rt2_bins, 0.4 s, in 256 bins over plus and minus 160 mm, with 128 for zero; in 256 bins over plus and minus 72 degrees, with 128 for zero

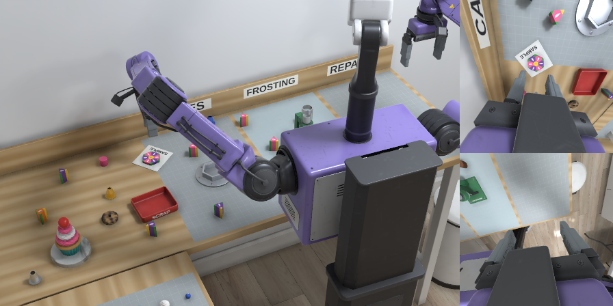R 334 -349 307, 0 0 -100, 0 -100 0, 94. L 524 408 125, 0 -1 -100, -100 1 0, 42. Base. Camera -1050 678 1377, 72 -24 -65, -33 -94 -2

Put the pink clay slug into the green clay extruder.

0 128 128 128 128 128 128 0 143 200 113 128 128 128 140 128 128 128
